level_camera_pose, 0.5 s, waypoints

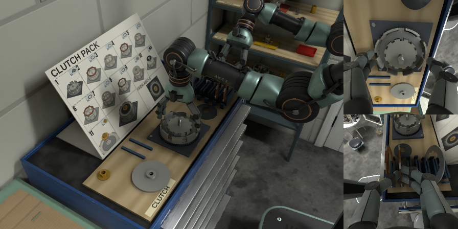R 202 650 963, -36 71 -61, -86 0 51, 0, tips 0 -8 145, 12 7 146, -12 7 146. L 27 688 742, 1 100 0, 85 -1 -52, 114, tips 0 66 146, 12 -65 147, -12 -65 147. Base. Camera 757, 0 67 74, 100 -1 0
R550663491464571439414500551000t500500500i500500500m500500500 L507672435501600500585499448114t500500500i500500500m500500500 B500500500

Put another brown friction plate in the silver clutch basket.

R550662491t500520489i500484493m500486494 L507668435501600500585499448114t500499500
